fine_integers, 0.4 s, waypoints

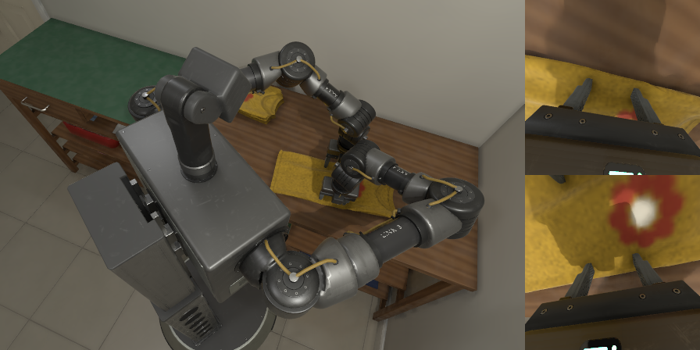R 457 -93 17, 14 11 -98, 63 -78 0, 70. L 565 -7 17, 2 2 -100, 62 -78 0, 70. Base. Camera -74 -320 942, 36 40 -84, 79 -61 4
45714,-9339,1731,-29004,-10224,-2548,6978,56469,-725,1672,-29527,-10356,-479,7000,0,0,0

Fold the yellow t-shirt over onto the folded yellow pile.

45717,-9332,1478,-29011,-10236,-2543,6177,56469,-725,1272,-29502,-10349,-473,6200,0,0,-6
